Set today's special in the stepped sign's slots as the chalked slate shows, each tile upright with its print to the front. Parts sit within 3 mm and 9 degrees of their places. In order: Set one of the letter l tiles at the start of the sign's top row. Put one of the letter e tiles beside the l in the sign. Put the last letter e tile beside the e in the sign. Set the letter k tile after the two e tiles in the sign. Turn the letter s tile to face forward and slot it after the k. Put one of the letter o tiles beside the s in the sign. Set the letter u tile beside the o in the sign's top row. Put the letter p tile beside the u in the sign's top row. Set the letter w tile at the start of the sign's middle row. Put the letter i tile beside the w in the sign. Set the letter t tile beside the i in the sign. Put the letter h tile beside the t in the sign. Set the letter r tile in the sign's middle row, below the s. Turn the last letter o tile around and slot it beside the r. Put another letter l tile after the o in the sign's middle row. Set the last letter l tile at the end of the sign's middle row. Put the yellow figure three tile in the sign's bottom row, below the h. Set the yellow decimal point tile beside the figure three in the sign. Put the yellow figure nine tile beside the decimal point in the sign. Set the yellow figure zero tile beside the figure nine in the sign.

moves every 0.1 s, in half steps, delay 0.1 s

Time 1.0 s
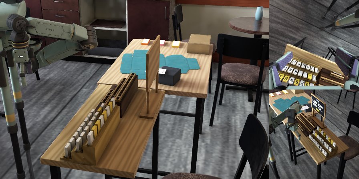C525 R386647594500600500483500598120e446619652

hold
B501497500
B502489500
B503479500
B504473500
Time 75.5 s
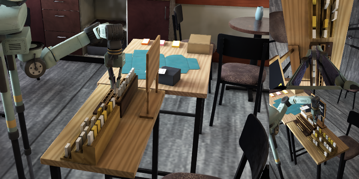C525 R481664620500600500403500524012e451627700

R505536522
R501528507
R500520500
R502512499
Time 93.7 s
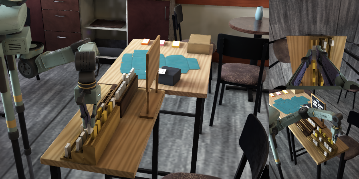C525 R460663535500600500403500524012e445624621

R517470593
R519490604
R520502608
R518510607
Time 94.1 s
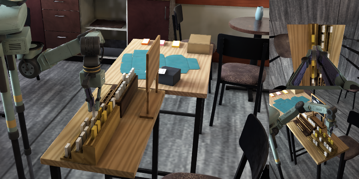C525 R463657555501600500403501524012e451618639

R518512607
R518512607
R517512605
R518514607
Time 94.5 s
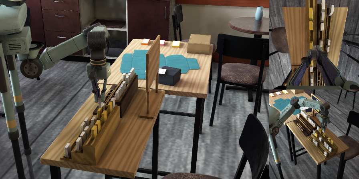C525 R467659578501600500403501524012e455618663

R518514607
R519512604
R519512604
R520512608
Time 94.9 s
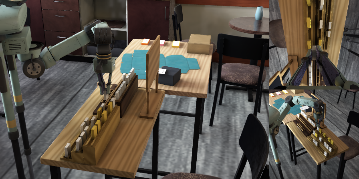C525 R471662601501600500403501524012e453620685

R520512608
R518512607
R518512607
R519512604
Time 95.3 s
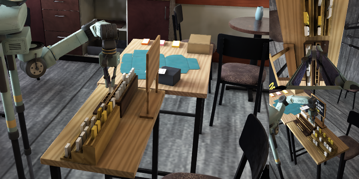C525 R474664622501600500403501524012e447625706

R519512604
R517512603
R518512607e439496564
R518512607e435490559
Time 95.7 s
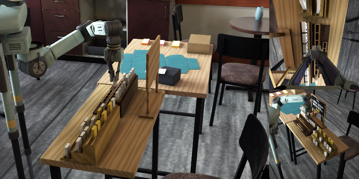C525 R479667648500600500403500524012e438630722

R517510605e444506551
R517512603e450516546
R519516604e442496540
R518518597e449494532
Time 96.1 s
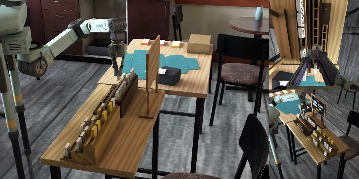C525 R482670671500600499403500524012e424631735

R516522588e459508529
R512530568
R507534546
R503532523
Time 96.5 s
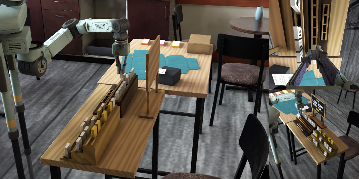C525 R485676689500600500403500524012e415633741

R502528506
R502518499
R499510498
R500506500
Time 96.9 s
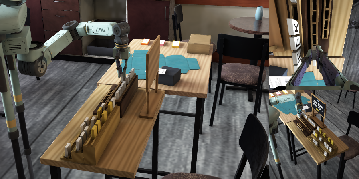C525 R486681690500600500403500524012e414636743

hold
hold
hold
R500504500
R500508500
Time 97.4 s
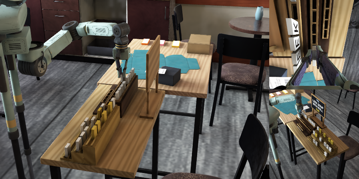C525 R486681690500600500403500524012e414636743

R500514500
R500516500
R500516500
R500512500
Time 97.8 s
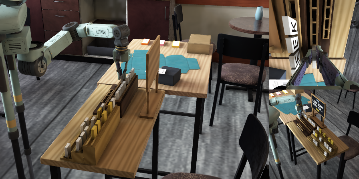C525 R486685690500600500403500524012e414637743

R500506500
hold
hold
R500500500500500500507
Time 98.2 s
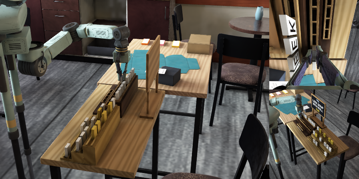C525 R486686690500600500403500524012e414638743

hold
hold
hold
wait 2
R500490500
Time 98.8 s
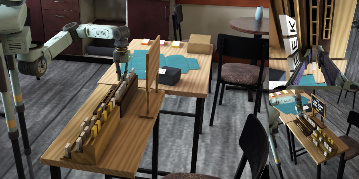C525 R486686690500600500403500524019e414638743

R499478498
R498462491
R498452478
R496452454
